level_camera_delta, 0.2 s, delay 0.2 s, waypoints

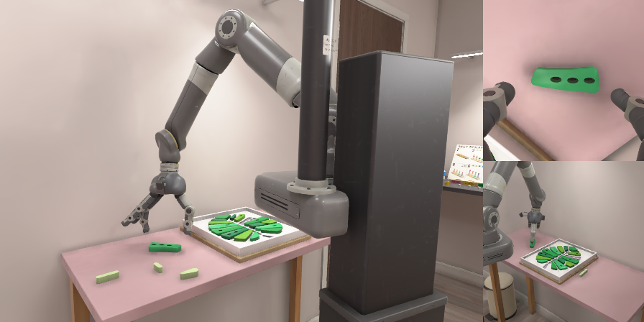R -236 334 983, -2 99 -17, -99 -1 11, 113, tips 0 -69 176, 30 124 158, 0 67 178, -30 124 158. Base. Camera 1259, 0 12 99, 100 -1 0

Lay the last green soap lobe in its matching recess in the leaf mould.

R496502496500497501501t500500500i500502498m500500500r500503497 B500500500
